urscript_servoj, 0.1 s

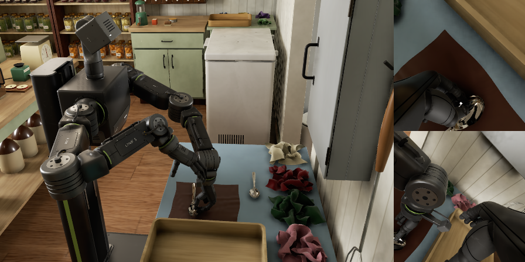R joints 87 81 -81 139 63 -76 61, 422 -267 983, 0 0 -100, 100 0 0, 81, tips 13 -10 103, 18 89 104, 3 90 105, -11 90 102, -24 88 86. L joints 76 -20 -102 47 89 -76 70, 434 -187 786, -65 -3 -76, -76 -4 65, 0, tips 14 -35 103, 20 -46 105, 5 -46 104, -8 -36 47, -19 -35 43. Torso joints 674. Base. Camera 596 -1253 1675, -13 87 -47, 99 13 -3
servoj([1.5262, 1.4162, -1.4077, 2.4298, 1.0998, -1.3182, 1.0649]) # right
rq_move(0) # right
set_thumb([0.013, -0.010, 0.103]) # right
set_index([0.018, 0.089, 0.104]) # right
set_middle([0.003, 0.090, 0.105]) # right
set_ring([-0.011, 0.090, 0.102]) # right
set_little([-0.024, 0.088, 0.086]) # right
servoj([1.3274, -0.3409, -1.7881, 0.8181, 1.5463, -1.3323, 1.2298]) # left
rq_move(255) # left
set_thumb([0.014, -0.035, 0.103]) # left
set_index([0.020, -0.046, 0.105]) # left
set_middle([0.005, -0.046, 0.104]) # left
set_ring([-0.008, -0.036, 0.047]) # left
set_little([-0.019, -0.035, 0.043]) # left
set_torso([0.674])
set_base([0.000, 0.000, 0.0000])

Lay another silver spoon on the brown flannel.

servoj([1.3285, -0.3460, -1.7867, 0.8109, 1.5476, -1.3348, 1.2272]) # left
set_index([0.020, -0.047, 0.105]) # left
set_middle([0.005, -0.047, 0.104]) # left
set_ring([-0.009, -0.037, 0.048]) # left
set_little([-0.018, -0.036, 0.043]) # left
set_base([0.000, 0.000, -0.0003])
